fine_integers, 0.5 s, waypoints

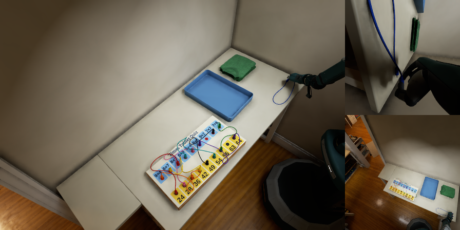R 193 -508 37, -35 -65 -67, 88 -47 0, 1, tips 18 34 106, 19 58 108, 6 43 65. Base. Camera 760 633 1098, 14 -59 -79, -99 -13 -8
19311,-50843,3732,21827,13067,-9720,137,1785,3425,10630,1870,5784,10768,634,4340,6493,0,0,0

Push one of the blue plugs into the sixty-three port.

24761,-45569,8219,20779,14234,-9047,0,1835,4525,10083,2020,4881,10320,635,4441,6246,-12,0,-2
